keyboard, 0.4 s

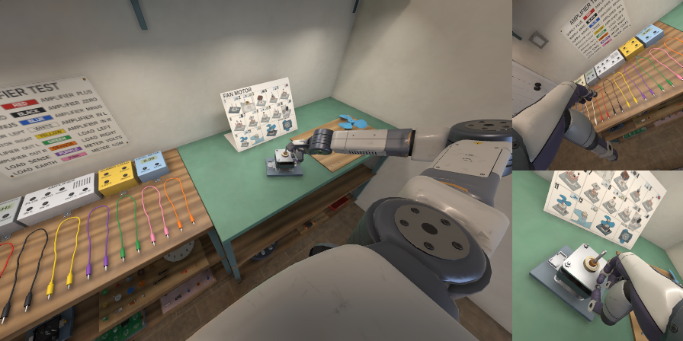R 170 530 563, -7 100 6, -19 -7 98, 4, tips 18 33 107, 18 61 108, 6 44 73, -10 40 64, -22 40 58. L -518 225 -49, 0 100 0, 59 0 -81, 96, tips 15 12 123, 21 -106 124, 4 -106 125, -13 -107 122, -28 -104 102. Base. Camera 611, 0 73 69, 100 0 0

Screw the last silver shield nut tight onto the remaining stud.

R> q2 x1 ring 0 1 1 little 1 0 1
